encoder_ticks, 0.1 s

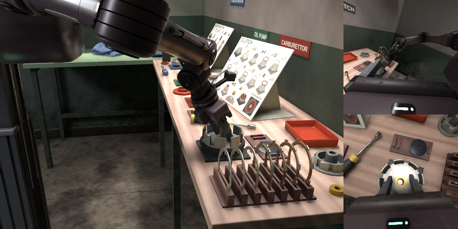R joints 75 49 -99 107 -46 -31 -64, 531 -134 23, 45 17 -88, 34 -94 0, 47. L joints 28 100 -64 144 12 30 -104, 344 86 271, 27 -96 -7, -93 -28 25, 110. Torso joints 786. Base. Camera 284 -906 388, 12 93 -36, 99 -13 -1
2904,2602,921,3268,1521,1696,1323,47,2369,3186,1318,3683,2183,2387,868,110,786,0,0,2048

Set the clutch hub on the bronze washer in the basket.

2913,2605,928,3278,1503,1698,1336,47,2369,3186,1318,3683,2183,2387,868,110,786,0,0,2048
